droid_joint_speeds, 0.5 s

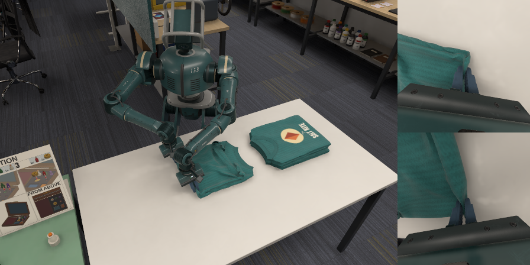R joints 85 17 -97 88 -86 75 -143, 439 11 25, -11 16 -98, 54 -82 -20, 8. L joints 85 6 -97 42 82 -90 69, 608 130 26, -1 23 -97, 53 -83 -20, 7. Torso joints 289. Base. Camera 1418 261 1084, -74 -10 -66, -13 99 -1

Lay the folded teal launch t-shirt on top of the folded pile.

[0.18, -0.02, 0.07, 0.12, 0.03, 0.13, 0.16, 0.96, 0.13, 0.26, 0.13, 0.42, 0.02, -0.03, 0.16, 0.96, 0.001, 0.000, 0.000, 0.000]
